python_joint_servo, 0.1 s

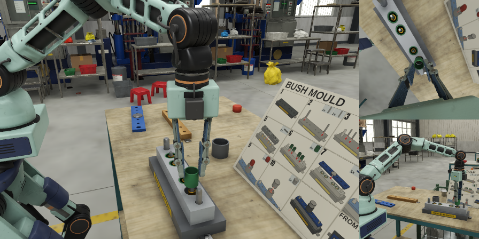R joints 16 52 -52 73 40 74 38, 461 -414 131, 1 0 -100, 96 -26 0, 31. Torso joints 353. Base. Camera 289 -852 431, 29 88 -38, 95 -32 -1
arm.servo_j([0.280, 0.903, -0.903, 1.270, 0.706, 1.288, 0.658])
arm.gripper.move(0.031)
torso.move(0.353)
base.move(0.000, 0.000, 0.000)

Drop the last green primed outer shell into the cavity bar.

arm.servo_j([0.277, 0.928, -0.907, 1.286, 0.732, 1.263, 0.640])
arm.gripper.move(0.022)
